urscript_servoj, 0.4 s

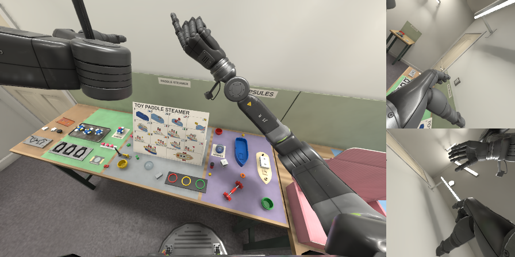R joints 58 23 -43 103 -89 -5 57, 552 -3 610, 83 15 53, -39 85 36, 72, tips 15 -12 123, 15 105 124, 6 44 74, -10 40 66, -21 39 60. L joints 139 38 -114 129 -135 115 11, 464 234 600, 100 2 -9, 2 -100 -6, 96, tips 15 12 123, 21 -106 124, 4 -106 125, -13 -107 122, -28 -104 102. Torso joints 384. Base. Head -1 46. Camera 73 0 677, 69 -1 -72, -1 -100 0
servoj([1.0151, 0.3999, -0.7548, 1.7988, -1.5508, -0.0957, 1.0023]) # right
rq_move(64) # right
set_thumb([0.015, -0.012, 0.123]) # right
set_index([0.015, 0.105, 0.124]) # right
set_middle([0.006, 0.044, 0.074]) # right
set_ring([-0.010, 0.040, 0.066]) # right
set_little([-0.021, 0.039, 0.060]) # right
servoj([2.4288, 0.6664, -1.9929, 2.2562, -2.3618, 2.0064, 0.1963]) # left
rq_move(0) # left
set_thumb([0.015, 0.012, 0.123]) # left
set_index([0.021, -0.106, 0.124]) # left
set_middle([0.004, -0.106, 0.125]) # left
set_ring([-0.013, -0.107, 0.122]) # left
set_little([-0.028, -0.104, 0.102]) # left
set_torso([0.384])
set_base([0.000, 0.000, 0.0000])
set_head([-0.0110, 0.8011])

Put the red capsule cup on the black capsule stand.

servoj([0.7527, 0.3203, -0.6037, 1.7612, -1.2073, -0.5824, 1.4817]) # right
set_index([0.015, 0.106, 0.124]) # right
servoj([2.4299, 0.6663, -1.9923, 2.2553, -2.3611, 2.0062, 0.1948]) # left
